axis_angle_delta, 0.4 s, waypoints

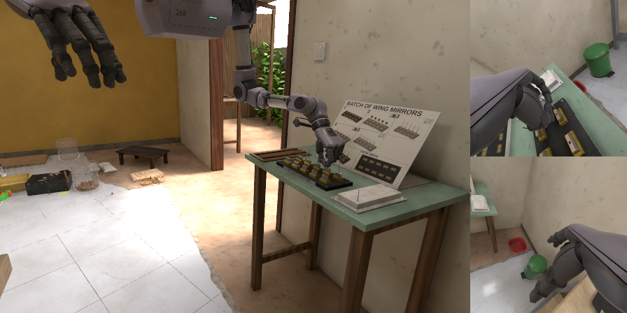R 454 -448 374, -8 16 -98, 93 37 -1, 96, tips 15 -12 123, 26 105 124, 5 106 125, -16 106 122, -40 102 103. L 433 280 61, 6 -1 -100, -93 36 -6, 0, tips 15 -40 108, 21 -51 110, 5 -45 63, -12 -43 55, -28 -41 51. Base. Camera 914 -556 384, -72 62 -30, 65 76 1

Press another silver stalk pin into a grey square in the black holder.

right position: 0.0 0.0 0.0; rotation: -0.91 -0.41 -0.08 0.1; thumb: 0.0 0.0 0.0
left position: -5.2 2.6 -0.9; rotation: -0.39 -0.92 0.01 1.8; thumb: 0.3 -1.2 -0.6; index: -0.1 1.2 -0.9; middle: 0.0 -0.1 -0.1; ring: 0.0 0.0 0.0; little: 0.0 0.1 0.1
